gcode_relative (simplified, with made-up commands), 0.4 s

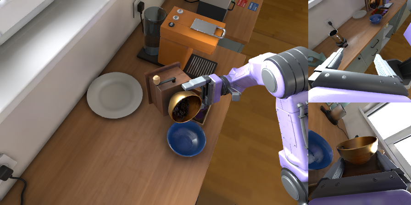R 234 -603 1049, 100 7 -2, 4 -33 94, 93. L 410 57 1169, 10 -83 -55, -91 14 -39, 94. Camera 510 -269 1689, -22 -47 -85, -94 34 6

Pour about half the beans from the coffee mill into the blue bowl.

T1 G91 G1 X-0.4 Y10.4 Z-17.7 A-8.2 B-1.1 C0.0 S84.0
